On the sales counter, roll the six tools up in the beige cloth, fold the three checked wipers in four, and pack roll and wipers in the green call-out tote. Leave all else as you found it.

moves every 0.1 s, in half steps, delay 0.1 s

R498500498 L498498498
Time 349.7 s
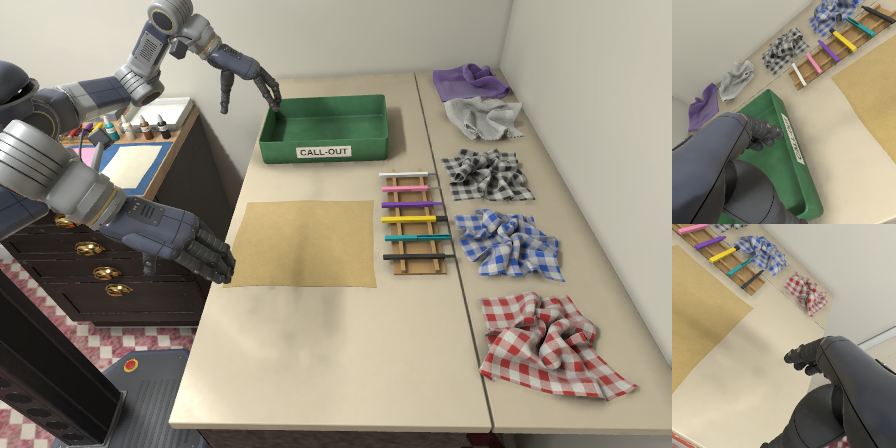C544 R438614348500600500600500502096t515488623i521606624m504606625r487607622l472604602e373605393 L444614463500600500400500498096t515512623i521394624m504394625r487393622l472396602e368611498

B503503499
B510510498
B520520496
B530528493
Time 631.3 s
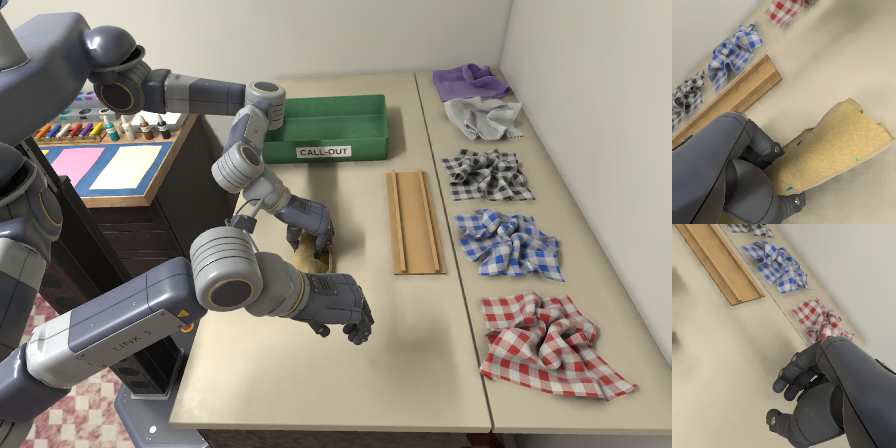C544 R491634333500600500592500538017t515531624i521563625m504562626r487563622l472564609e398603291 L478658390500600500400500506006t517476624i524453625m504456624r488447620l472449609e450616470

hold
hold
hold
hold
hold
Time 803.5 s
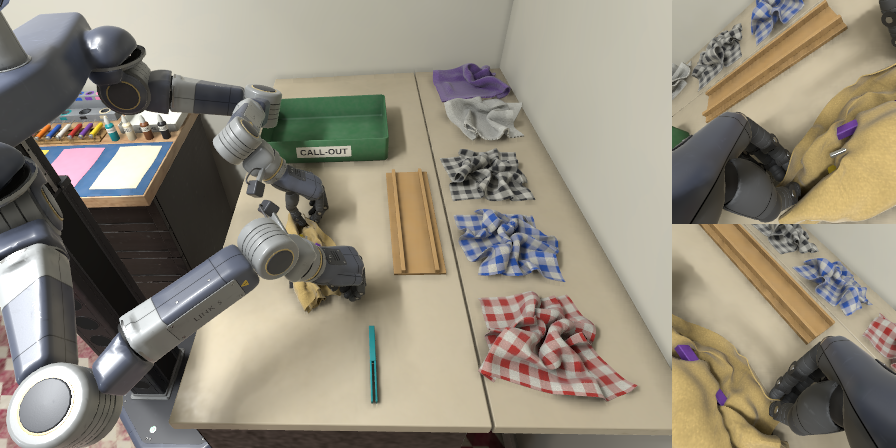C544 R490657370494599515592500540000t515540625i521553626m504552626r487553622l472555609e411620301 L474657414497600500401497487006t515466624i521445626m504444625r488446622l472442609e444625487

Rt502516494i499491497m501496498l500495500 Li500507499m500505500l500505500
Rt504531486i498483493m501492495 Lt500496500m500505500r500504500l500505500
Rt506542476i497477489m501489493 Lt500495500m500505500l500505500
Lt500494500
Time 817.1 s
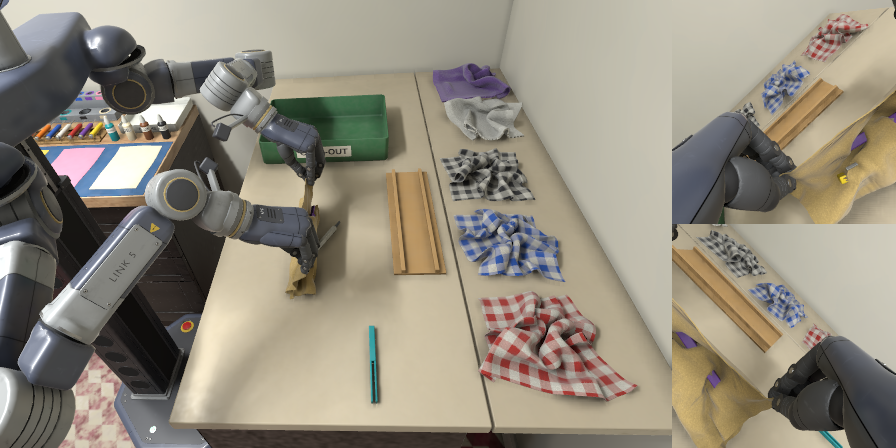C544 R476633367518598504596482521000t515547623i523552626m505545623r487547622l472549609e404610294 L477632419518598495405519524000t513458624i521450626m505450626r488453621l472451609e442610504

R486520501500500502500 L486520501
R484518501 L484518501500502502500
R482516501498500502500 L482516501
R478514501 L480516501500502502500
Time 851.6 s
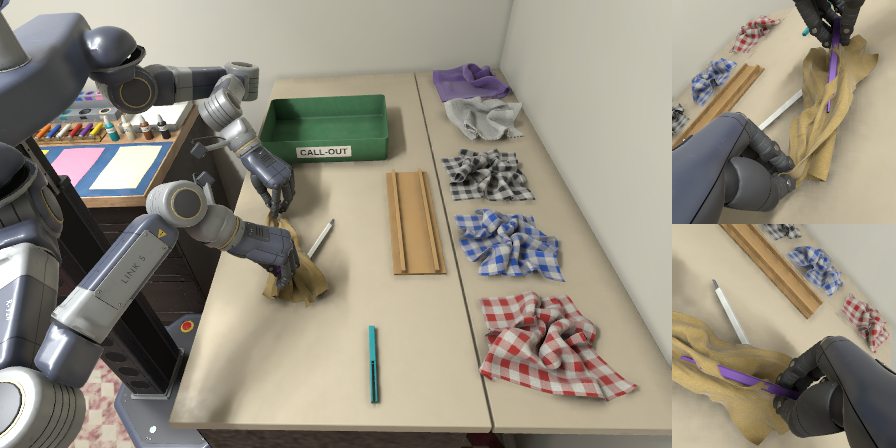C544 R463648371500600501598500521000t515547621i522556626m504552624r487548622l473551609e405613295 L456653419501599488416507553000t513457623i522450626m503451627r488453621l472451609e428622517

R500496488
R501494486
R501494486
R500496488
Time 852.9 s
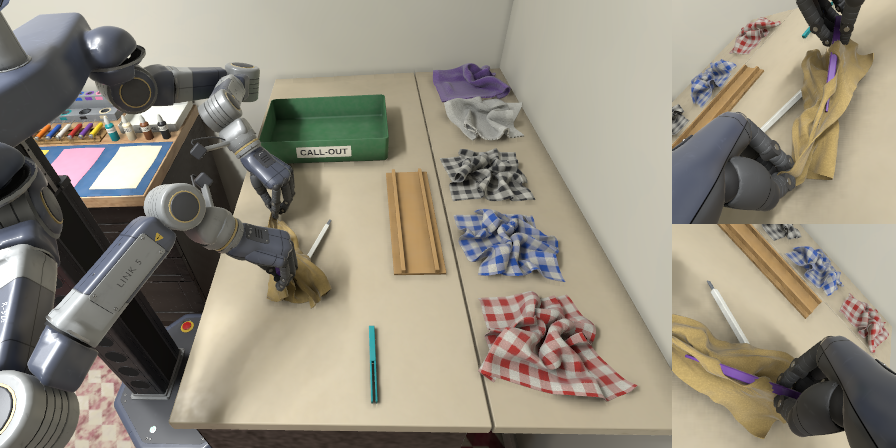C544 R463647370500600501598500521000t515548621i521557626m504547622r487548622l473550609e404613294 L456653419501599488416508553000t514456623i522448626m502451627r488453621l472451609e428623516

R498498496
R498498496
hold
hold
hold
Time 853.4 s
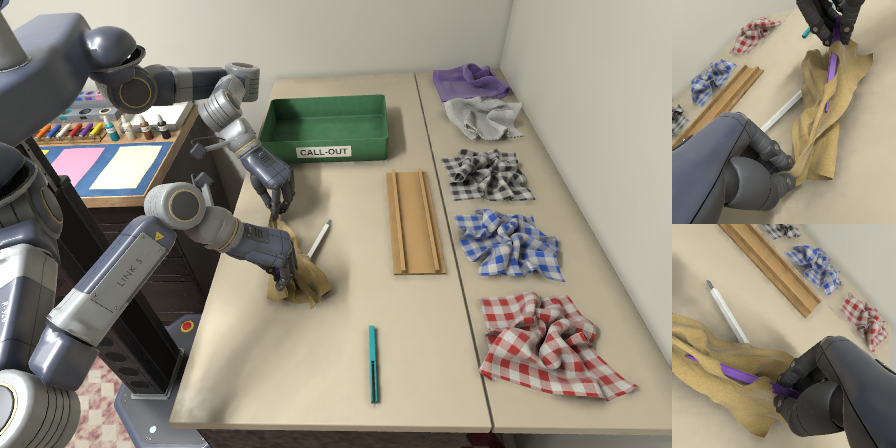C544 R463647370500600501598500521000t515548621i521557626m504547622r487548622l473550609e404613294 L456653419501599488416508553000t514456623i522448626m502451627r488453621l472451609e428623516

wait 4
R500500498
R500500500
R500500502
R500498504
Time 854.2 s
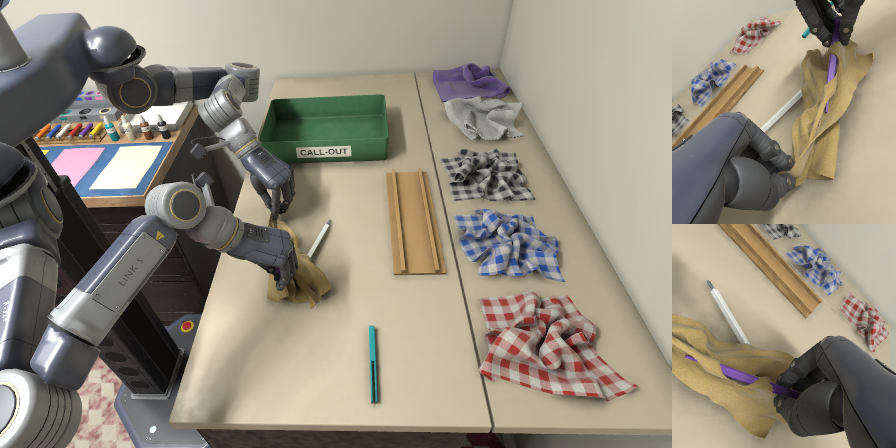C544 R463647371500600501598500521000t515548621i521557626m504547622r487548622l473550609e405613295 L456653419501599488416508553000t514456623i522448626m502451627r488453621l472451609e428623516

R500498506
R498498506 L498498504
R498500504
R498500504
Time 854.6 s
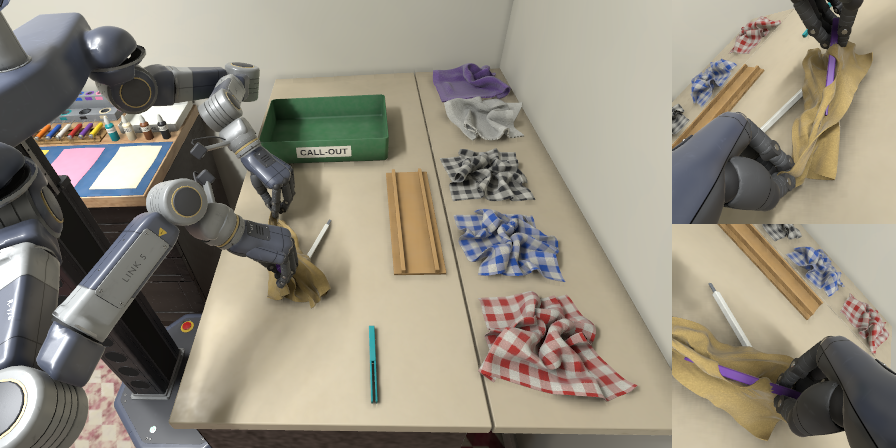C544 R463647372500600501598500520000t515548621i520557626m504547622r487548622l473550609e406613295 L456653419501599488416507553000t514456623i522448626m502451627r488453621l472451609e428623516

hold
hold
hold
Rt502515493i500485494m499506503r500506500l500504500
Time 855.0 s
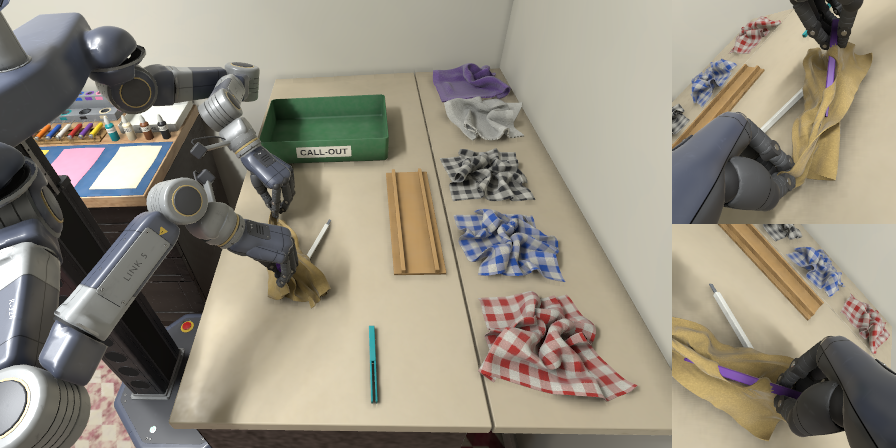C544 R463647372500600501598500520000t515548621i520557626m504547622r487548622l473550609e406613296 L456653419501599488416507553000t514456623i522448626m502451627r488453621l472451609e428622516

Rt497489503i501503499m499513506r501508500l500507500
Ri502505500m498515507
Ri500505500m499507504r500508499l500507500
Rt499493502i499501500m500498499r500508500l501508500
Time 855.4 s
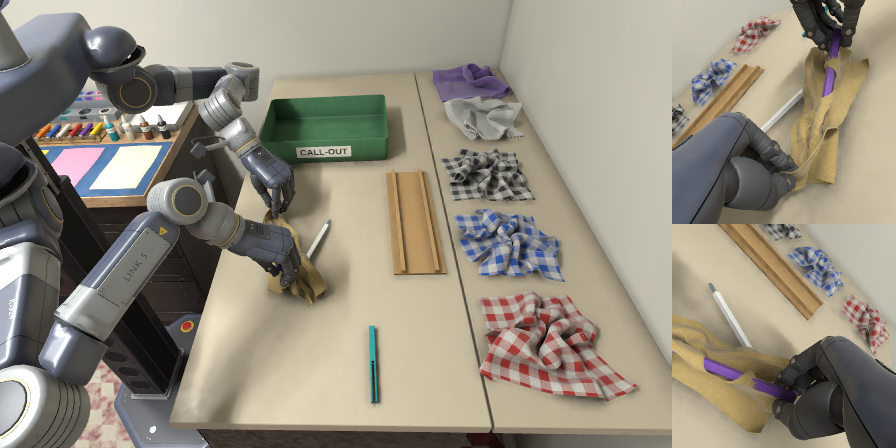C544 R463647372500600500598500520007t512539623i522561626m502560628r488556621l473557609e406613296 L456653419501599488416507553000t514456623i522448626m502451627r488453621l472451609e428622516

Rt500498500i499497499m501496497r499509500l501508500
Ri499495499l500508500
Rt500501500m501500499
Ri500498500
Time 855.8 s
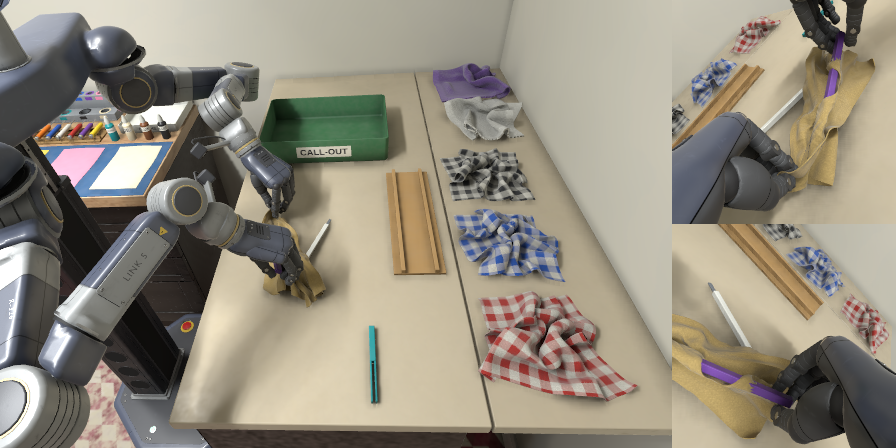C544 R463647372500600500598500520006t512537624i521558625m503556626r487565621l473565609e406613296 L456653419501599488416507553000t514456623i522448626m502451627r488453621l472451609e428622516

hold
Rt501501500i500498500
Ri500497500
Rt502501500
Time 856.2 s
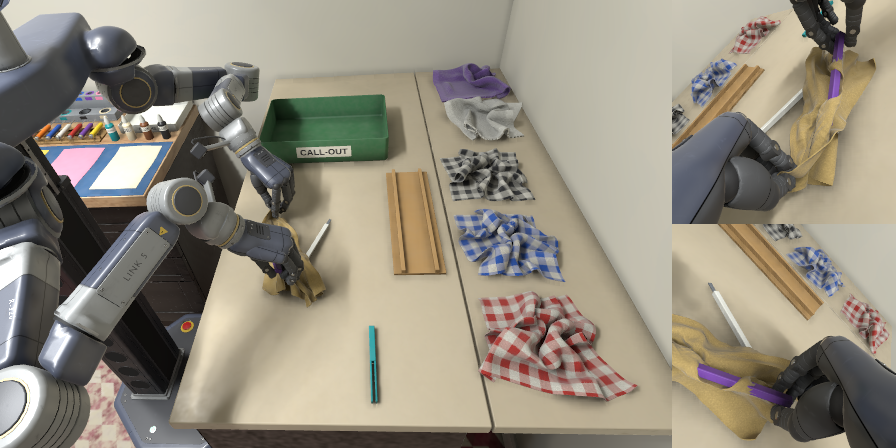C544 R463647372500600501598500520005t512537624i521557625m504556626r487565621l473567609e406613296 L456653419501599488416507553000t514456623i522448626m502451627r488453621l472451609e428622516

Rt502501500i499497500
Rt503502500
Ri499499499
Rt502502499i500503500
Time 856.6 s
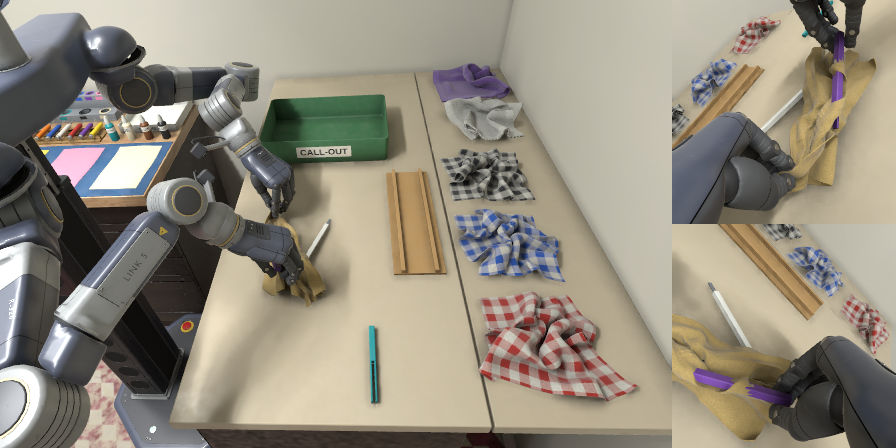C544 R463647372500600501598500520004t515537624i520555626m504556626r487565621l473567609e406613296 L456653419501599488416507553000t514456623i522448626m502451627r488453621l472451609e428622516

Rt500500499i501507500
Rt498499500i501503500
Rt497499500i501500500
Ri500497500
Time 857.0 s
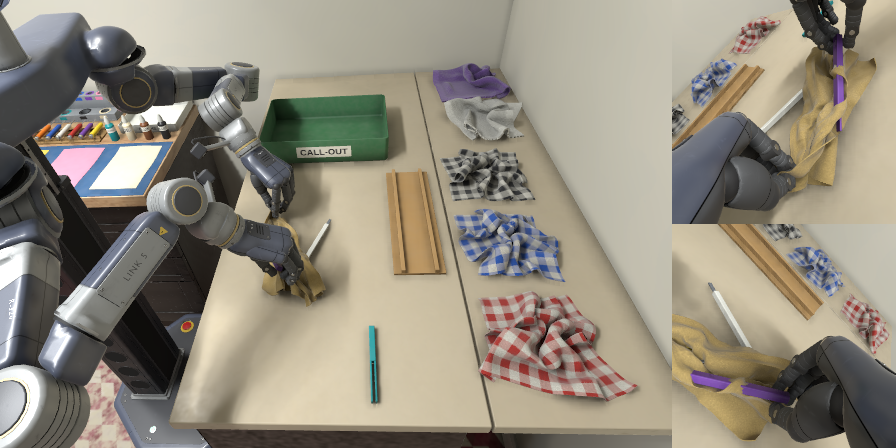C544 R463647372500600501598500520006t515538624i521560625m504556626r487565621l473567609e406613296 L456653419501599488416507553000t514456623i522448626m502451627r488453621l472451609e428622516

Rt498500500
hold
hold
hold
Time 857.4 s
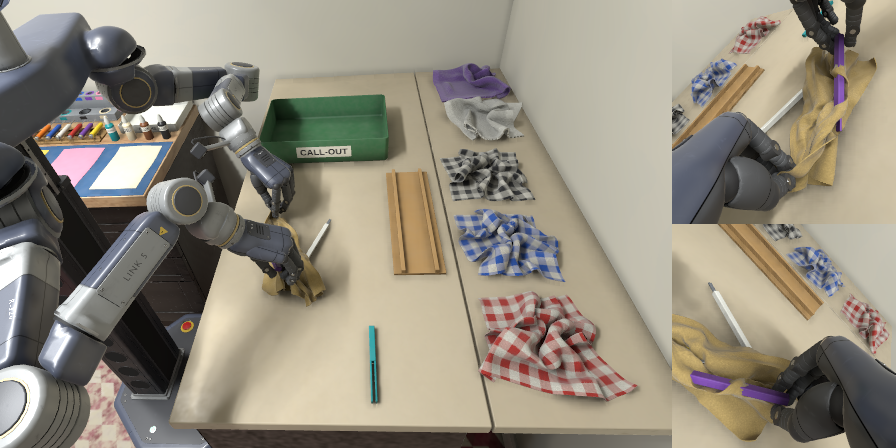C544 R463647372500600501598500520005t512537624i521557626m504556626r487565621l473567609e406613296 L456653419501599488416507553000t514456623i522448626m502451627r488453621l472451609e428622516

Rt500503500i500495499m500498500
hold
Ri500494498
Rt501503500i499494498
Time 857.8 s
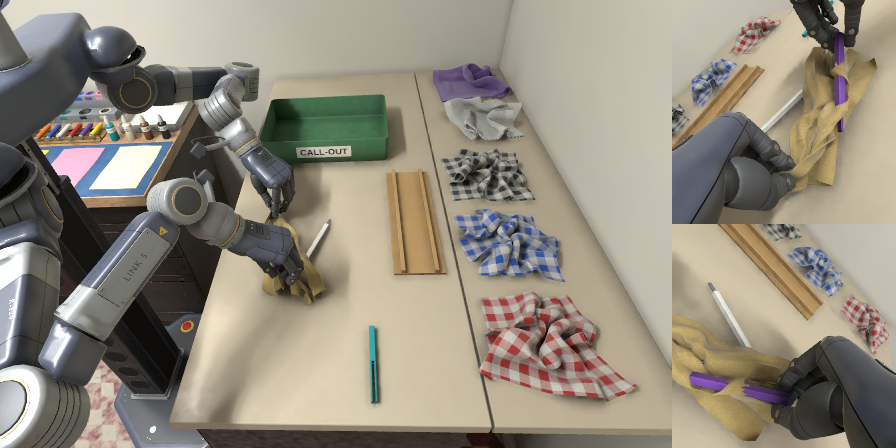C544 R463647372500600501598500520000t512539624i521554625m504555626r487565621l473567609e406613296 L456653419501599488416507553000t514456623i522448626m502451627r488453621l472451609e428622516

Ri499494497
hold
Rt501502499i500498499
Ri500501500
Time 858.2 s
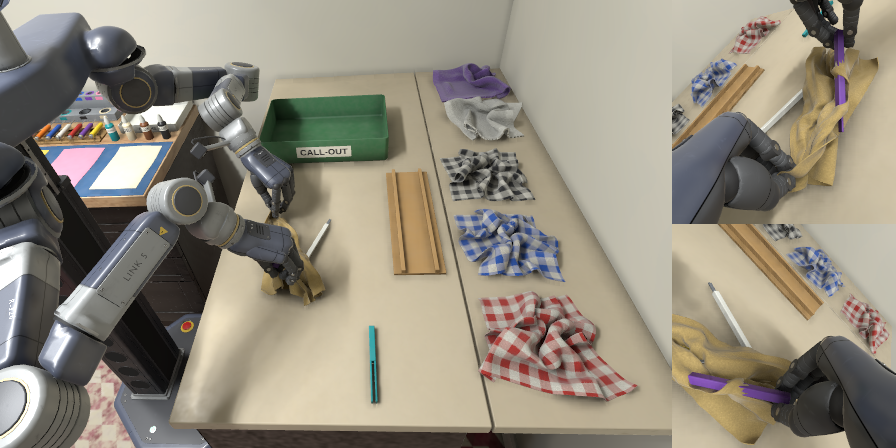C544 R463647372500600501598500520000t512540625i520550623m504555626r487565621l473567609e406613296 L456653419501599488416507553000t514456623i522448626m502451627r488453621l472451609e428622516

Rt500501500i500501501
Ri500501501
Rt500499500
hold
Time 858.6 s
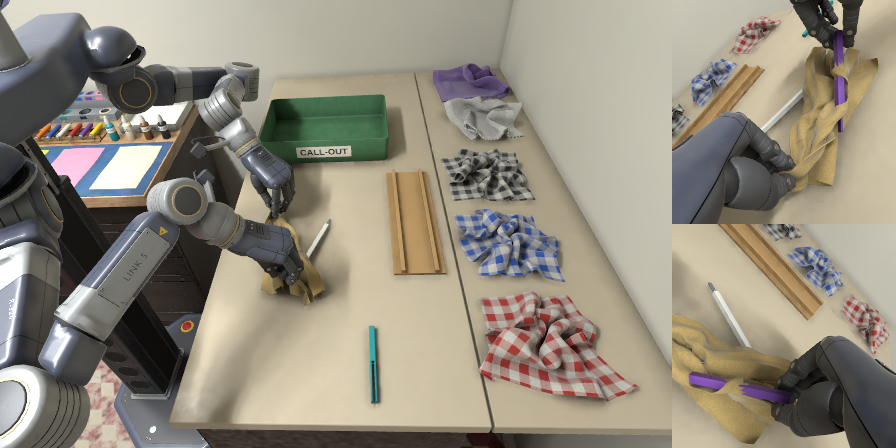C544 R463647372500600501598500520000t512540625i520552624m504555626r487565621l473567609e406613296 L456653419501599488416507553000t514456623i522448626m502451627r488453621l472451609e428622516

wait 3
Rt500501500
hold
hold
R498500502
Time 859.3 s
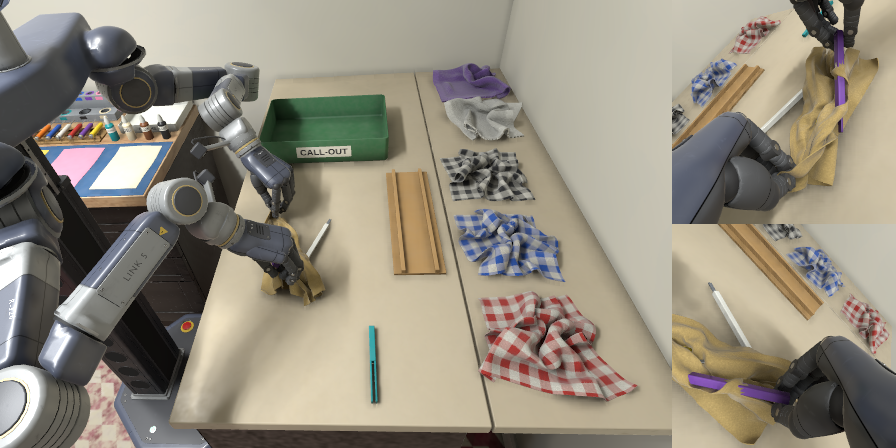C544 R463647372500600501598500520000t512540624i521552624m504555626r487565621l473567609e406613296 L456653419501599488416507553000t514456623i522448626m502451627r488453621l472451609e428622516

R498502504
R498504506
R498508508t501500500
R498510510
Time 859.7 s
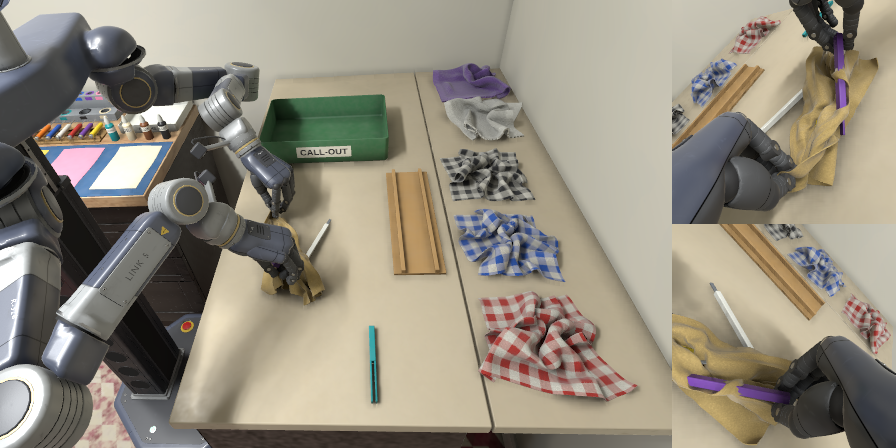C544 R463649373500600500598500520000t512540624i521552624m504555626r487565621l473567609e407614296 L456653419501599488416507553000t514456623i522448626m502451627r488453621l472451609e428622516

R496510510
R496512510t499500500
R496512510
R498512508
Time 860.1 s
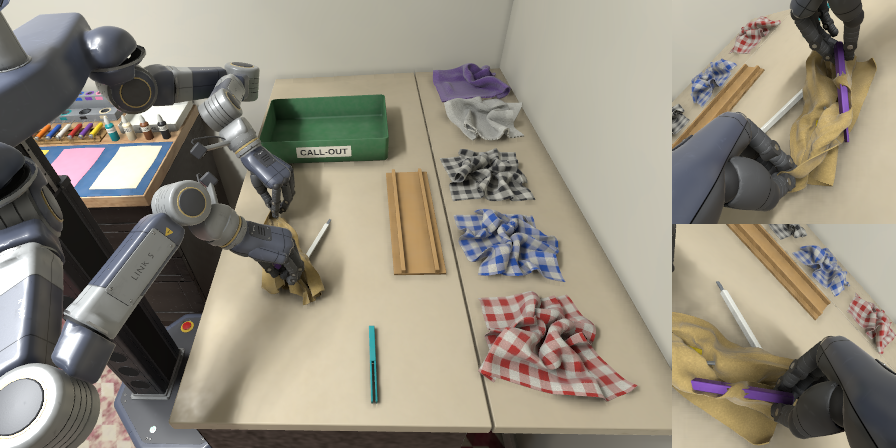C544 R463651375500600501598500520000t513539624i521552624m504555626r487565621l473567609e408615297 L456653419501599488416507553000t514456623i522448626m502451627r488453621l472451609e428622516

R498512506
R498510504
R496510504
R496510504
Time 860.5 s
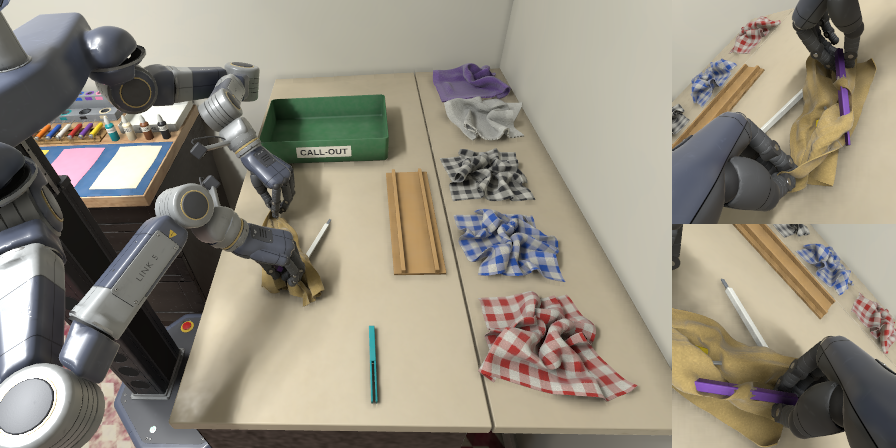C544 R462654376500600501598500520000t512539624i521552624m504555626r487565621l473567609e409617298 L456653419501599488416507553000t514456623i522448626m502451627r488453621l472451609e428622516

R498508504
R498504504e504496500
R498502502
hold
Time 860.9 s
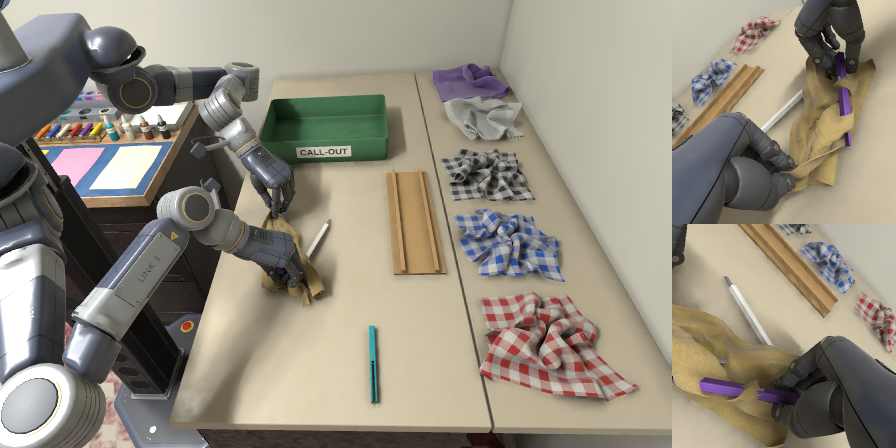C544 R462655377500600500598500520000t512539624i521552624m504555626r487565621l473567609e409617298 L456653419501599488416507553000t514456623i522448626m502451627r488453621l472451609e428623516

hold
hold
Rt503499500i500504501m500501500r500495500l500496500
R498500502t503492500i500510501m500507500r500497500l500497500
Rl500498500
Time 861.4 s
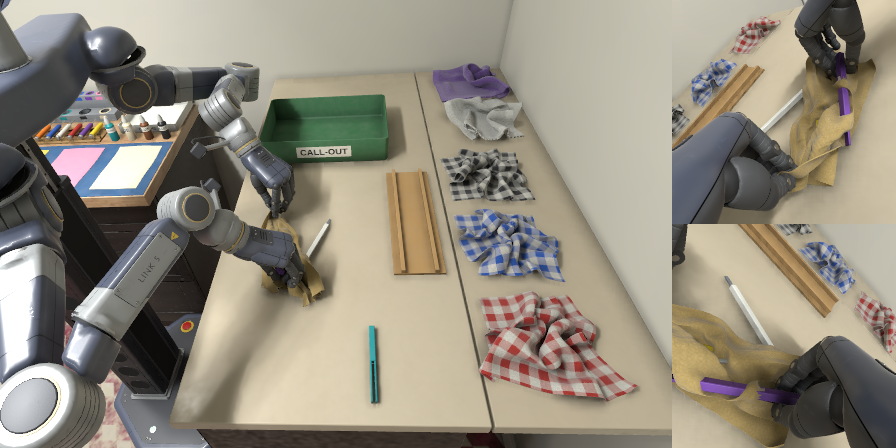C544 R462656377500600501598500520003t514538624i521555625m504556625r487562621l473564609e409617298 L456653419501599488416507553000t514456623i522448626m502451627r488453621l472451609e428623516

Rt501494500
hold
hold
hold
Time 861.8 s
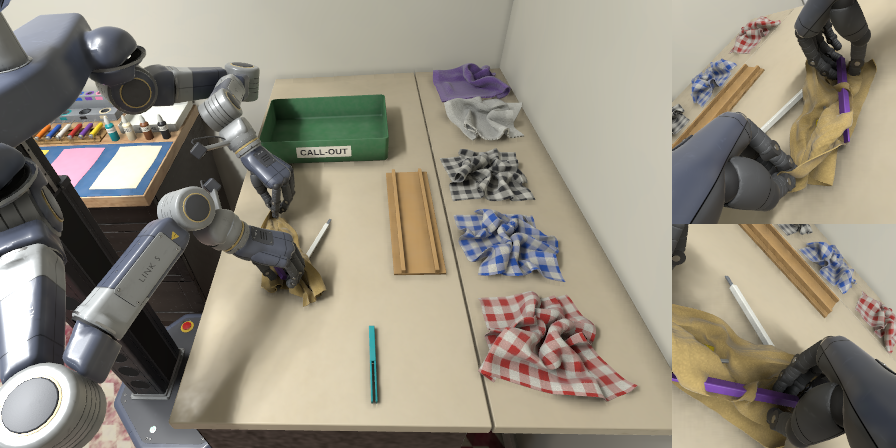C544 R462656377500600501598500520014t515532624i521561625m504561626r487562621l473564609e409617298 L456653419501599488416507553000t514456623i522448626m502451627r488453621l472451609e428623516

hold
hold
hold
hold
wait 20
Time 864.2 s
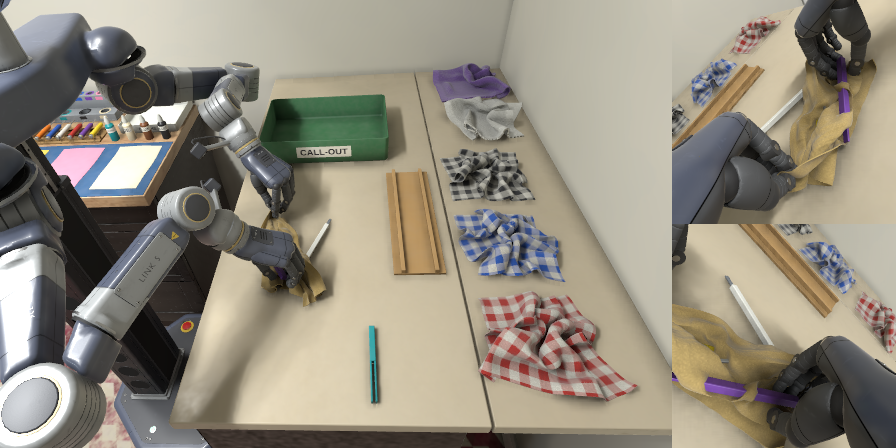C544 R462656377500600501598500520014t515532624i521561625m504561626r487562621l473564609e409617298 L456653419501599488416507553000t514456623i522448626m502451627r488453621l472451609e428623516

hold
hold
hold
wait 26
R498498500498498502500
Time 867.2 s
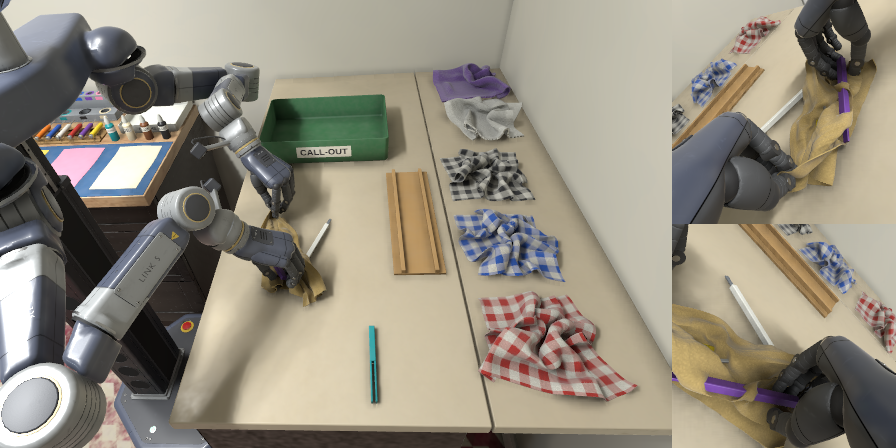C544 R462656377500600501598500520014t515532624i521561625m504561626r487562621l473564609e409617298 L456653419501599488416507553000t514456623i522448626m502451627r488453621l472451609e428623516

R500498500498494506500
R500498502498490508500
R500498502496490508500
R502498502496488510500
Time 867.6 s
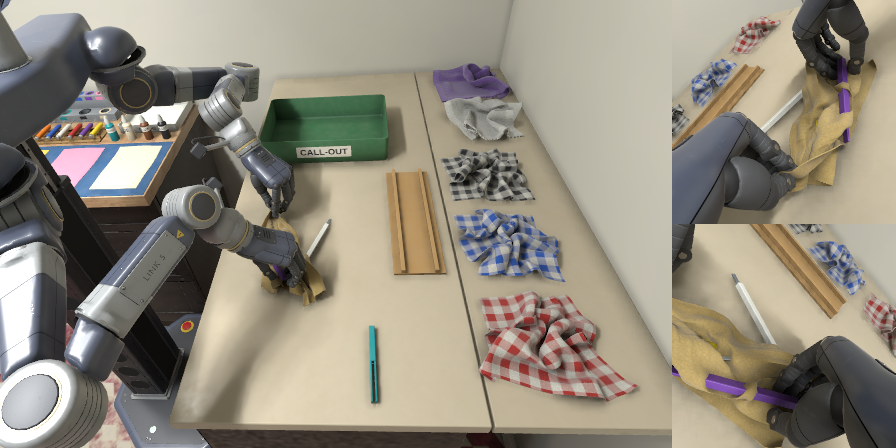C544 R463656377494600498596506526015t515532624i521561625m504561626r487562621l473564609e411615298 L456653419501599488416507553000t514456623i522448626m502451627r488453621l472451609e428623516

R502498502498488510500
R502498502498488510500
R502498502496488510500
R502498502496488510500
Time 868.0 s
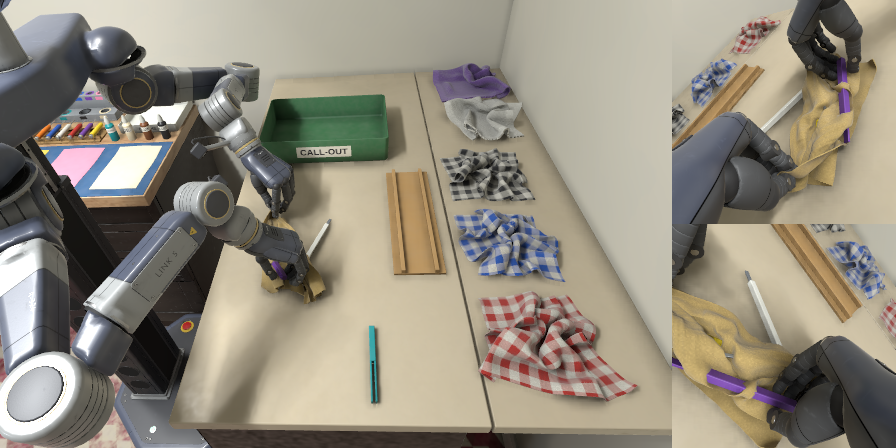C544 R463655377488599495593513534015t515532624i521561625m504561626r487562621l473564609e413614299 L456653419501599488416507553000t514456623i522448626m502451627r488453621l472451609e428623516

R502500502496488510500
R500500502496488510500
R500498502496488510500e516486509
R500496502498490508500
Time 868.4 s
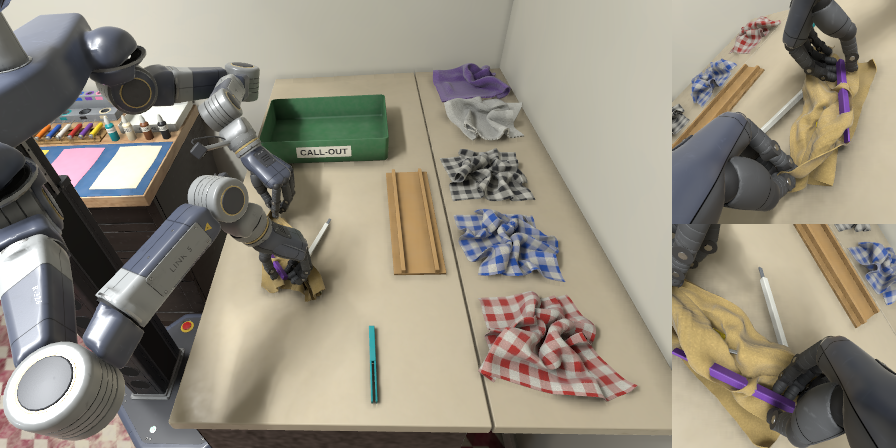C544 R463655377480597489587523543014t515532624i521561625m504561626r487562621l473564609e417610301 L456653419501599488416507553000t514456623i522448626m502451627r488453621l472451609e428622516

R500498502498494504500
R500500500500496502500
R498500500500498502500
Rm500501500
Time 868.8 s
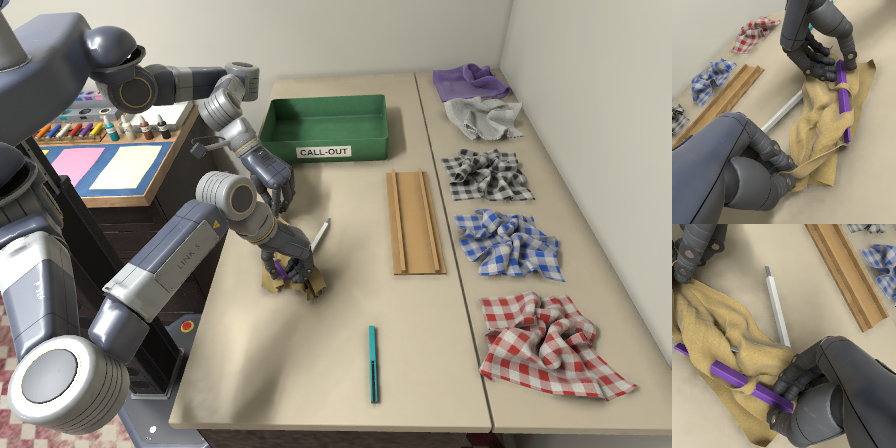C544 R464655377478597488585525546015t515532624i521561625m504561625r487562621l473564609e418610302 L456653419501599488416507553000t514456623i522448626m502451627r488453621l472451609e428622516

hold
hold
hold
hold
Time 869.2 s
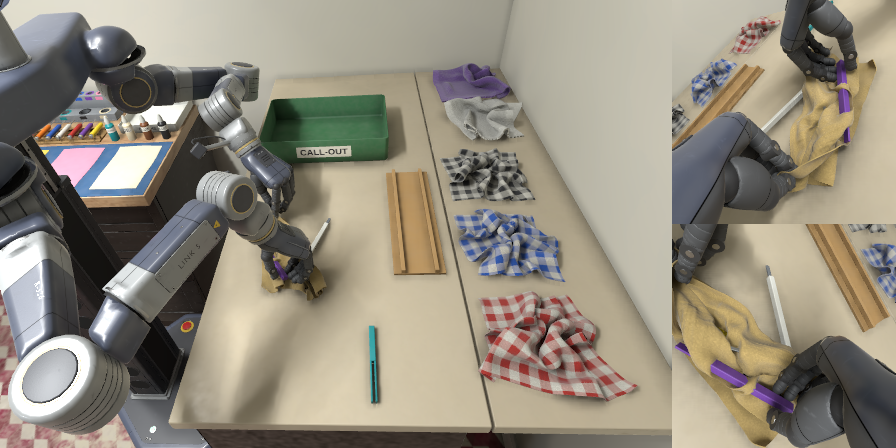C544 R464655377477597488585526546015t515532624i521561625m504562625r487562621l473564609e418610302 L456653419501599488416507553000t514456623i522448626m502451627r488453621l472451609e428622516

hold
hold
hold
hold
hold
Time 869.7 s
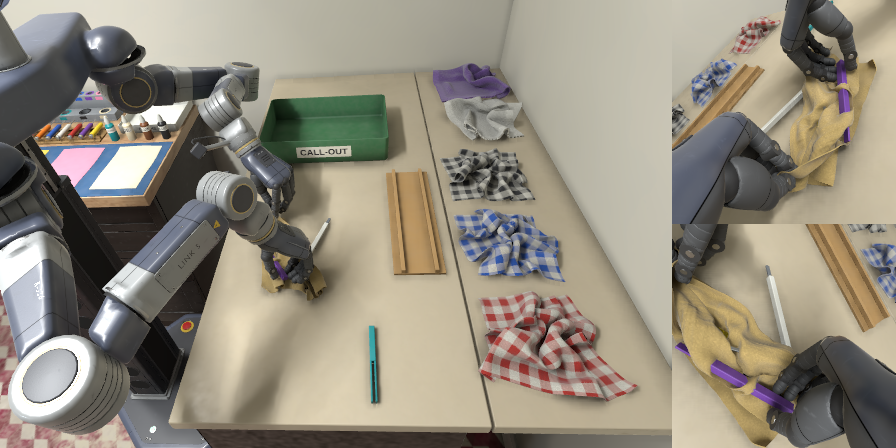C544 R464655377477597488585526546015t515532624i521561625m504562625r487562621l473564609e418610302 L456653419501599488416507553000t514456623i522448626m502451627r488453621l472451609e428622516

hold
hold
Rm501500499
hold
hold
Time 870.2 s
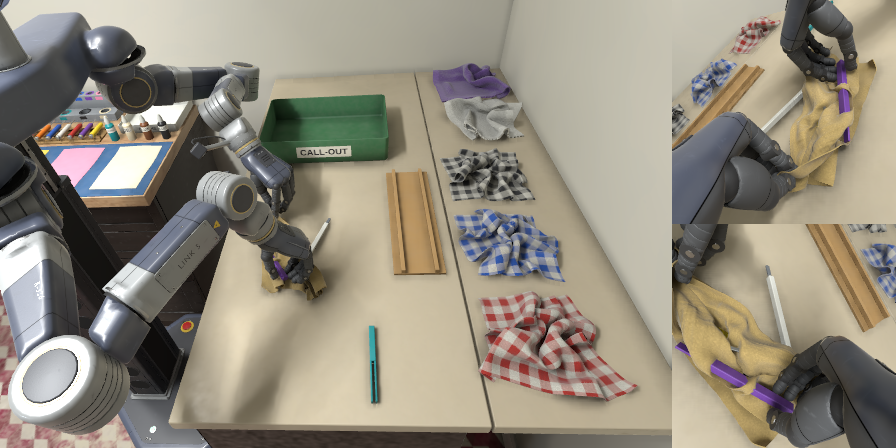C544 R464655377477597488585526546015t515532624i521561625m504562625r487562621l473564609e418610302 L456653419501599488416507553000t514456623i522448626m502451627r488453621l472451609e428622516

hold
Rm500501501
hold
Rm499501501
hold
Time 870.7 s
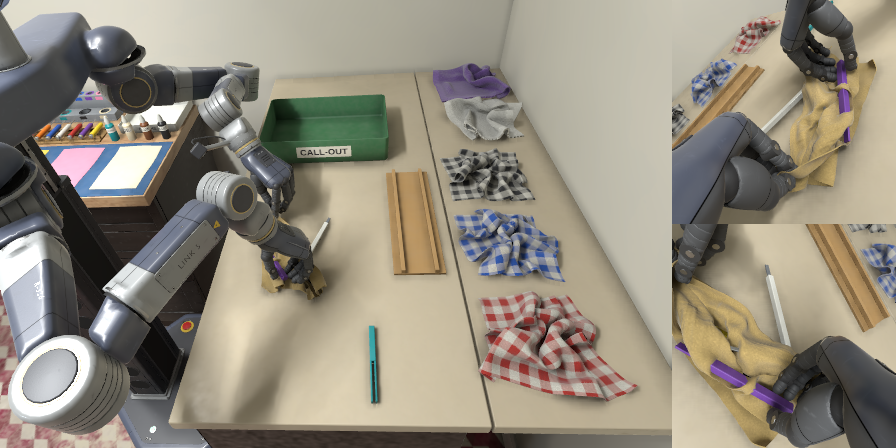C544 R464655377477597488585526546015t515532624i521561625m505562625r487562621l473564609e418610302 L456653419501599488416507553000t514456623i522448626m502451627r488453621l472451609e428622516

hold
hold
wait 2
Rm500499500
hold
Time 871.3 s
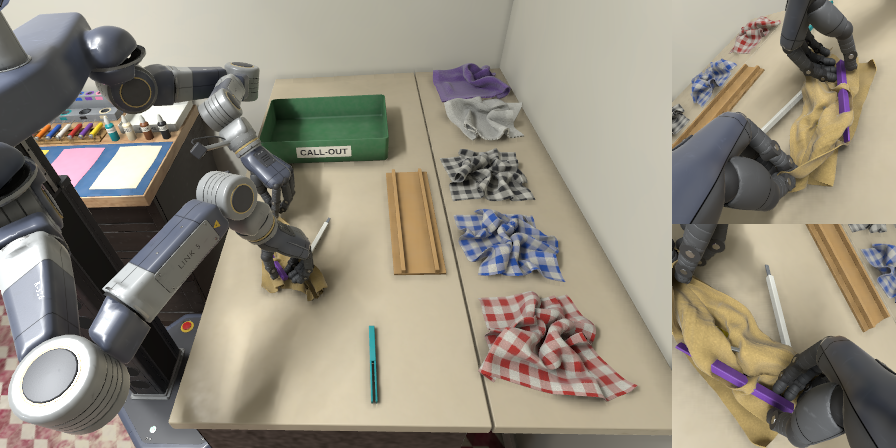C544 R464655377477597488585526546015t515532624i521561625m504562625r487562621l473564609e418610302 L456653419501599488416507553000t514456623i522448626m502451627r488453621l472451609e428622516

hold
hold
hold
hold
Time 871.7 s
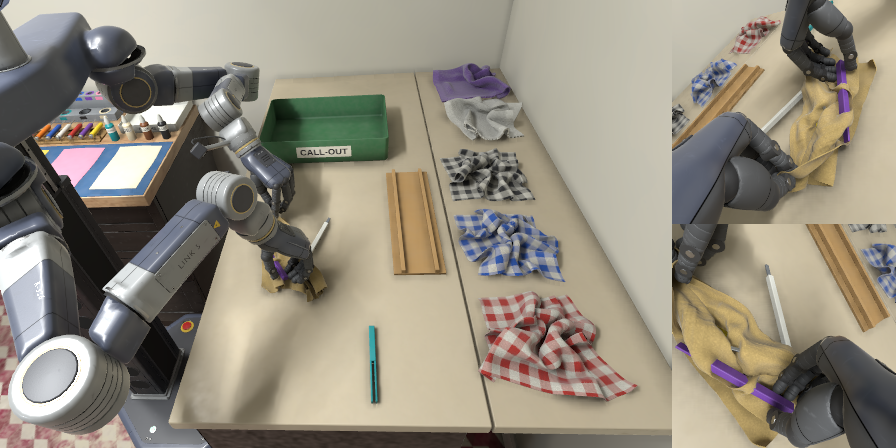C544 R464655377477597488585526546015t515532624i521561625m504561625r487562621l473564609e418610302 L456653419501599488416507553000t514456623i522448626m502451627r488453621l472451609e428622516

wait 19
Rt500505500i500495500m500495500r500495500l500495500
hold
Ri500495500m500495500l500495500
Rt500506498i500497499m500498499r500494500l500493500
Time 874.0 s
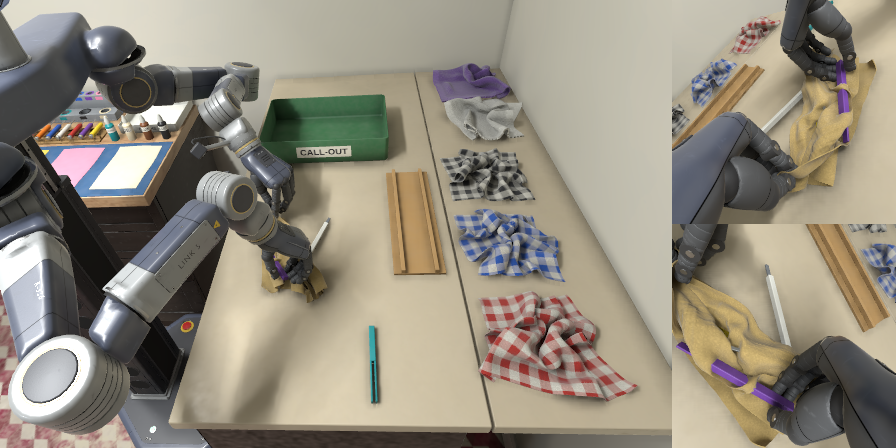C544 R464655377477597488585526546010t515534625i521559626m504558626r487559621l472561609e418610302 L456653419501599488416507553000t514456623i522448626m502451627r488453621l472451609e428622516

Rt502517494i500491497m500495498r500494500l500494500
Rt503526490i500486495m501493497r500494500l500495500
hold
Rt502523491i499487495
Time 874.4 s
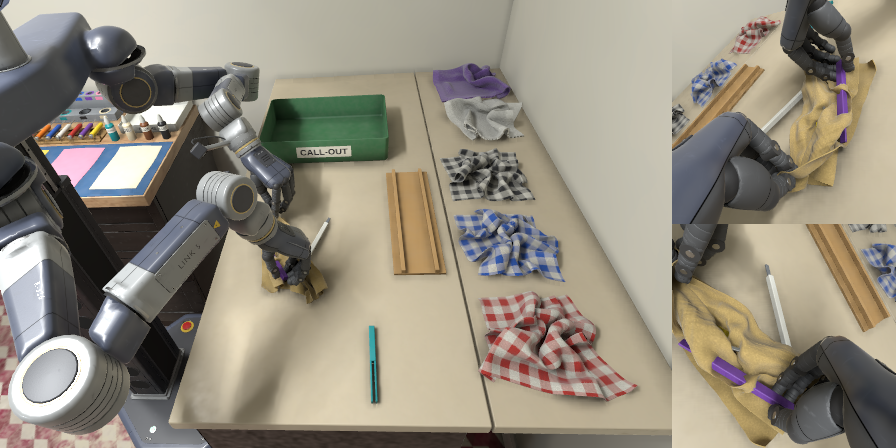C544 R464655377477597488585526546006t515536624i521557626m504558626r487552622l472554609e418610302 L456653419501599488416507553000t514456623i522448626m502451627r488453621l472451609e428622516

Rt502520492i498488495
Rt501517494i498489496m500493497l500499500
Rt501515495i499491497m500494498
Rt501513496
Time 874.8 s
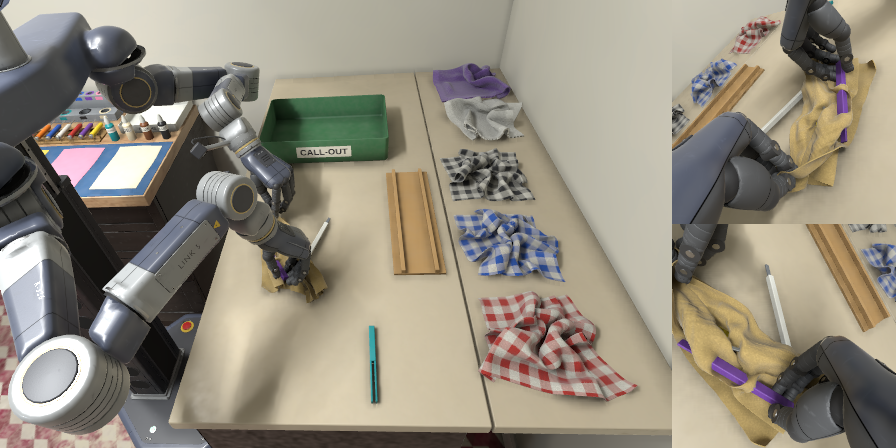C544 R464655377477597488585526546006t515537624i521558626m504558626r487551621l472553609e418610302 L456653419501599488416507553000t514456623i522448626m502451627r488453621l472451609e428622516

Rt501511496i500492497m500495498
Rt501510497i500493498r500499500
Rt501509497i500494498
Rt500508498m500496499
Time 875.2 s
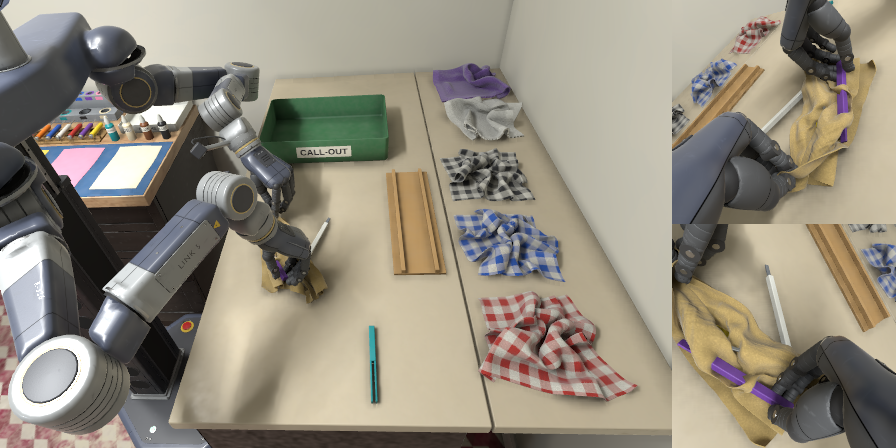C544 R464655377477597488585526546007t515536625i521557626m504557626r487551621l472552609e418610302 L456653419501599488416507553000t514456623i522448626m502451627r488453621l472451609e428622516

hold
hold
Rt500508498i499495499
Rt500507498i499496499m500497499
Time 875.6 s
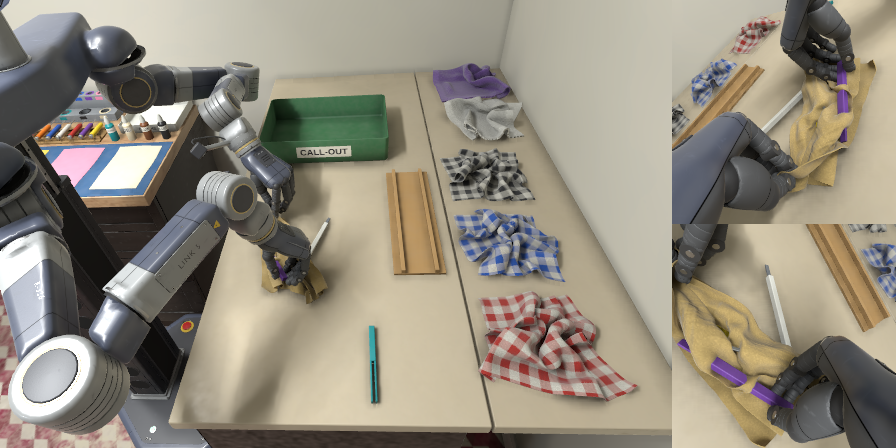C544 R464655377477597488585526546007t515535625i521557626m504557626r487550621l472552609e418610302 L456653419501599488416507553000t514456623i522448626m502451627r488453621l472451609e428622516

Rt500506499
Rl500499500
Rt500505499i500497499
Rr500499500
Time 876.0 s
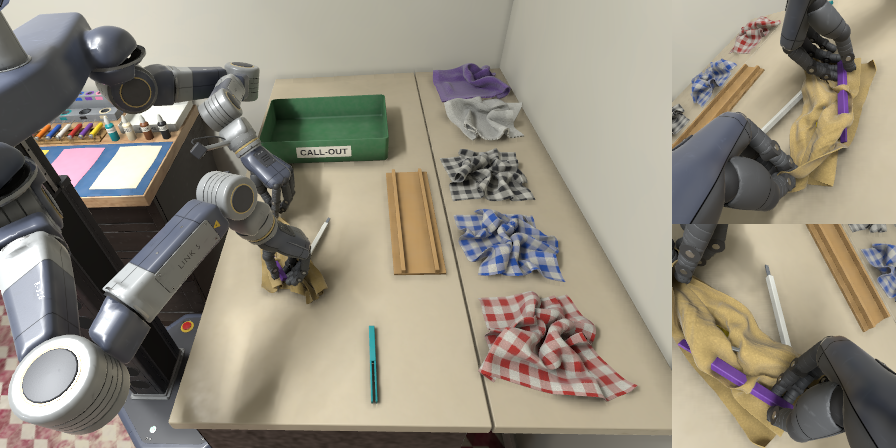C544 R464655377477597488585526546008t515534625i521557626m504557626r487550621l472552609e418610302 L456653419501599488416507553000t514456623i522448626m502451627r488453621l472451609e428622516

hold
hold
hold
hold
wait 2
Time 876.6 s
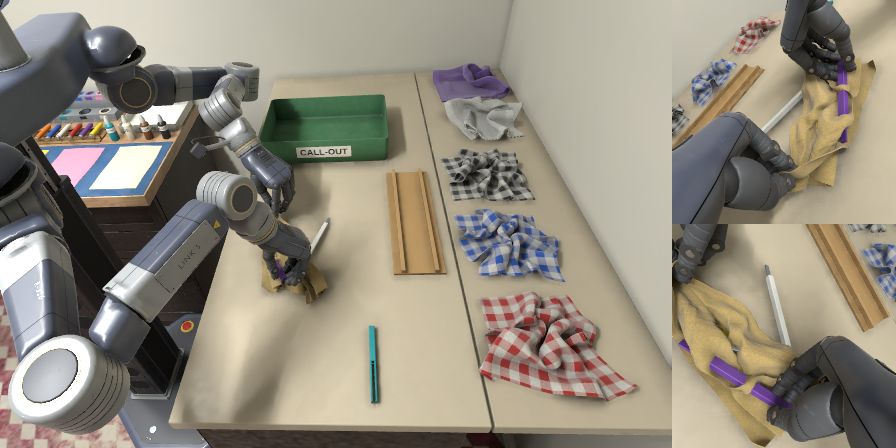C544 R464655377477597488585526546008t515534625i521557626m504556626r487549621l472551609e418610302 L456653419501599488416507553000t514456623i522448626m502451627r488453621l472451609e428622516

hold
hold
hold
hold
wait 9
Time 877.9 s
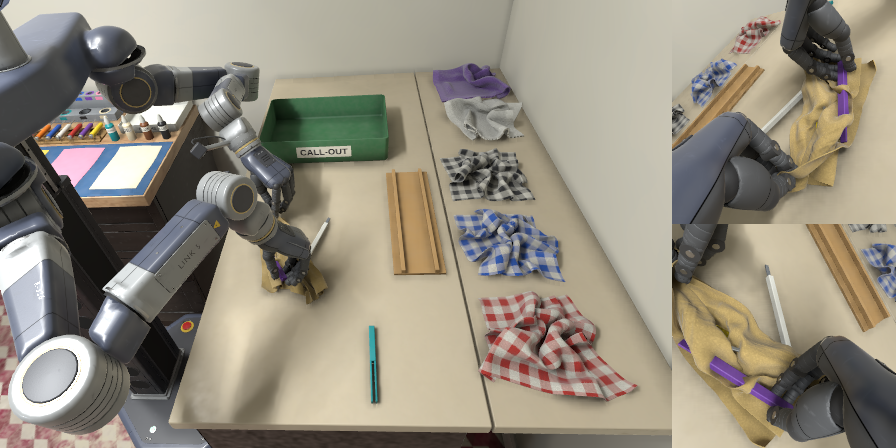C544 R464655377477597488585526546008t515534625i521557626m504556626r487549621l472551609e418610302 L456653419501599488416507553000t514456623i522448626m502451627r488453621l472451609e428622516

Rt500508498i500496499m500497499
Rt501517495i500491497m500495498
Rt502525490i499487495m501492496
Rt503530488i499484494m501491496l501499500
